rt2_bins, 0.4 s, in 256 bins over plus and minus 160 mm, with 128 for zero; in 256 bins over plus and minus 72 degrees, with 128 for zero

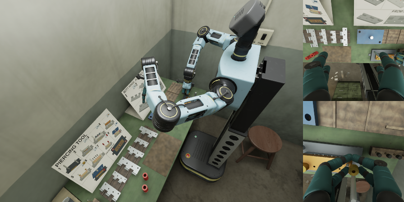R 317 -122 90, 0 -1 -100, 12 -99 1, 0, tips 18 -8 126, 19 2 124, -19 18 130, -19 -17 130. L 424 236 362, 0 0 -100, 0 -100 0, 112, tips 19 66 131, 19 -66 131, -19 -66 131, -19 66 131. Base. Camera 84 742 1002, 37 -54 -75, -87 -49 -8

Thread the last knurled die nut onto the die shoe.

0 121 136 130 128 128 175 223 128 120 131 128 138 133 128 140 135 128 116 135 128 128 128 128 128 128 0 128 128 128 128 128 128 128 128 128 128 128 128 128 128 128
